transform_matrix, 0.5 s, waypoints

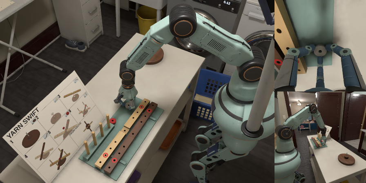R 497 141 23, 0 0 -100, 67 -74 0, 34, tips 0 -25 147, 21 12 147, -23 13 147. Base. Camera 160 992 1182, 21 -62 -76, -95 -32 0
matrix: 0.744 0.669 0.003 0.497 0.669 -0.744 0.000 0.141 0.003 0.002 -1.000 0.023; gripper: 0.034; thumb: 0.000 -0.025 0.147; index: 0.021 0.012 0.147; middle: -0.023 0.013 0.147
base: 0.000 0.000 0.000

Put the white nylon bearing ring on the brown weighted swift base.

matrix: 0.740 0.672 0.031 0.498 0.672 -0.741 0.006 0.127 0.027 0.017 -0.999 0.050; gripper: 0.018; thumb: 0.000 -0.018 0.144; index: 0.015 0.009 0.144; middle: -0.016 0.009 0.144
